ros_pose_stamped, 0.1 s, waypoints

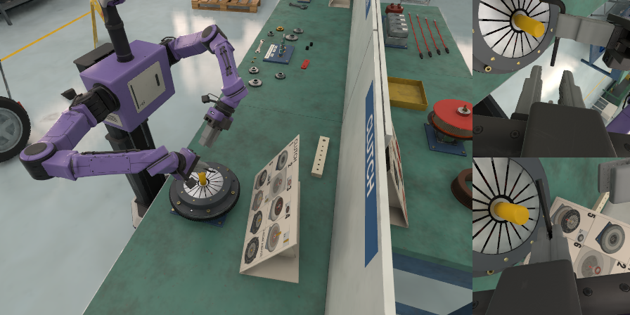R 535 -233 209, 24 67 -70, 25 66 71, 5. L 508 -162 254, -24 -66 -71, -25 -67 70, 24. Base. Camera 936 -745 927, -32 61 -73, 90 45 -2
right_pose: {position: {x: 0.5348, y: -0.2332, z: 0.2086}, orientation: {x: 0.163, y: 0.908, z: 0.380, w: 0.065}}
right_gripper: {position: 0.0047}
left_pose: {position: {x: 0.5075, y: -0.1618, z: 0.2537}, orientation: {x: 0.911, y: -0.163, z: -0.068, w: 0.373}}
left_gripper: {position: 0.0245}
base: {forward: 0.0000, left: 0.0000, turn_left: 0.000}

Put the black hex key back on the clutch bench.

right_pose: {position: {x: 0.5350, y: -0.2318, z: 0.2090}, orientation: {x: 0.163, y: 0.908, z: 0.380, w: 0.065}}
right_gripper: {position: 0.0000}
left_pose: {position: {x: 0.5031, y: -0.1775, z: 0.2395}, orientation: {x: 0.909, y: -0.166, z: -0.067, w: 0.376}}
base: {forward: -0.0008, left: 0.0000, turn_left: 0.000}
